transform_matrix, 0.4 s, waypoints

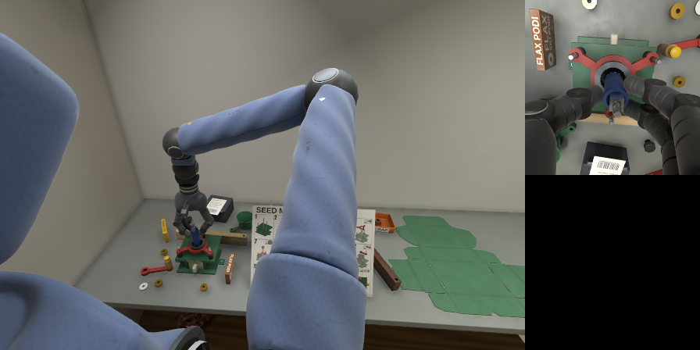R 623 130 164, -1 2 -100, -11 99 3, 22, tips 0 -22 177, 15 22 178, -15 22 178. Base. Camera 10 -239 798, 84 16 -51, 19 -98 -1
matrix: -0.993 -0.114 -0.012 0.623 -0.115 0.993 0.025 0.130 0.009 0.026 -1.000 0.164; gripper: 0.022; thumb: 0.000 -0.022 0.177; index: 0.015 0.022 0.178; middle: -0.015 0.022 0.178
base: 0.000 0.000 0.000

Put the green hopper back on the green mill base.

matrix: -0.993 -0.114 -0.012 0.623 -0.115 0.993 0.025 0.131 0.009 0.026 -1.000 0.164; gripper: 0.077; thumb: 0.000 -0.053 0.177; index: 0.015 0.052 0.178; middle: -0.015 0.052 0.178
